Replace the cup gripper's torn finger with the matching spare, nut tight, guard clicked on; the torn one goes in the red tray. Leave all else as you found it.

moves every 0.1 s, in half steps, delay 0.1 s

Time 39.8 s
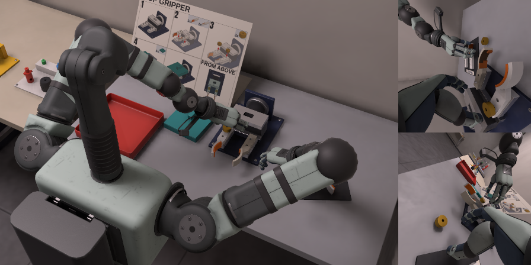C547 R556779473499599515422490562056t512505604i520573606m505574605r491534555e565683402 L525765502526581553408505539057t512496605i520426605m505426605r491466555e437676494

R567488529533430481500 L544510447501514507500e546516481
R564494528532434477500 L527506466501510504500
R547500521527448479500 L511500481
R530504515517466483500 L501498494
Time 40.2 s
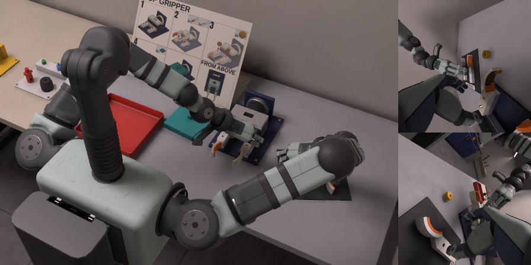C547 R570777479499592538401494514056t512505604i520573606m505574605r491534555e567690410 L534767492527582551412500547057t512496605i520426605m505426605r491466555e447679489

R512502506508484491500
hold
R499498498
hold
hold
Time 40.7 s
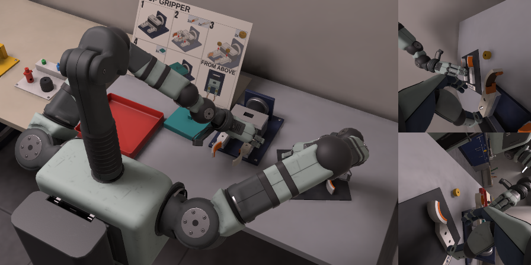C547 R573778481500590543400499502056t512505604i520573606m505574605r491534555e567693413 L534767492527582551412500547057t512496605i520426605m505426605r491466555e447679489

hold
hold
R494498499 L494498499
R496498501
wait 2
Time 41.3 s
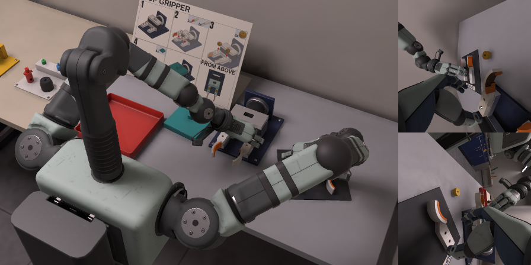C547 R573778481500590543400499503056t512505604i520573606m505574605r491534555e567693413 L534767492527582550412500547057t512496605i520426605m505426605r491466555e447679489

L497498500
hold
L498504501t500496500i500504500m500503500
L498518504t500495500i500506500m500505500
L499528506t500495500m500505500
L501530507t500496500i500505500m500505500
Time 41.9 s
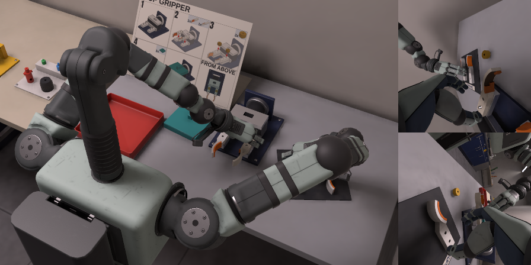C547 R573778481500590543400499503056t512505604i520573606m505574605r491534555e567693414 L534769493527582551412500547051t512493605i520430605m505429605r491466555e448680489

L501526507t500496500i500505500m500505500
L499526506t500496500i500505500m500505500
L498522504t500496500i500505500m500505500
L500516503t500496500i500504500m500505500
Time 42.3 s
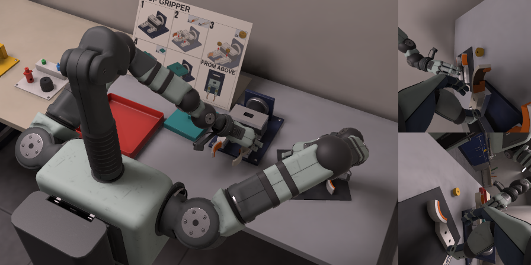C547 R573778481500590543400499503056t512505604i520573606m505574605r491534555e567693414 L535775494527582550412500547040t512488605i520436605m505435605r491466555e450685491

L500508503t500496500i500504500m500505500
Lt500496500i500504500m500505500
Lt500496500i500504500m500505500
Lt500495500i500504500m500505500
